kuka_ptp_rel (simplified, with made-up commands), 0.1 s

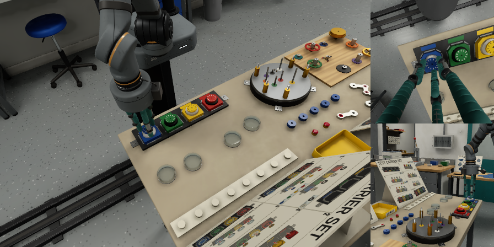R joints 8 29 15 122 -15 55 -79, 426 -184 47, -7 4 -100, -45 89 7, 32. Torso joints 703. Base. Camera 907 -279 616, -58 27 -77, 51 86 -8

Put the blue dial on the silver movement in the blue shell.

GRIP(29.1)
